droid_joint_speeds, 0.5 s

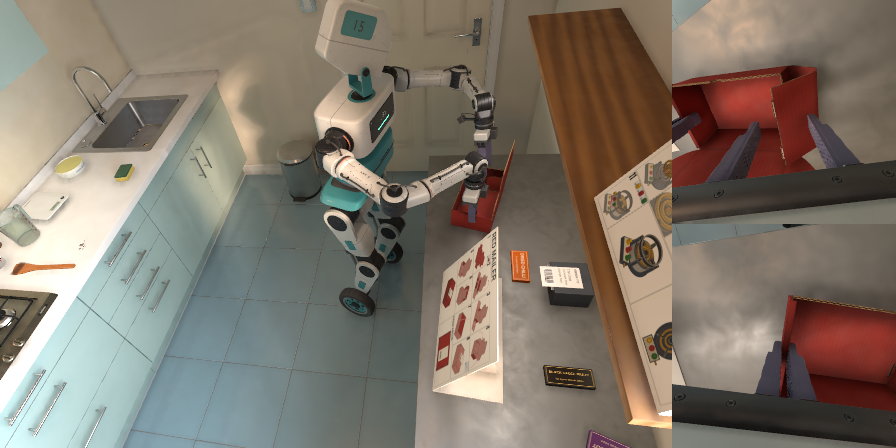R joints 84 24 -87 82 82 -89 55, 528 -111 62, 4 -1 -100, -5 100 -1, 9. L joints 75 37 -69 101 77 -87 64, 509 111 113, 19 -22 -96, -4 97 -23, 72. Torso joints 388. Base. Camera 764 -1188 1279, -43 53 -73, 87 47 -17

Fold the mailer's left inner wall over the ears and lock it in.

[0.00, 0.00, 0.00, 0.00, 0.00, 0.00, -0.01, 1.00, -0.46, 0.31, 0.34, -0.40, 0.67, 0.34, -0.90, 0.44, 0.000, 0.000, 0.000, 0.000]
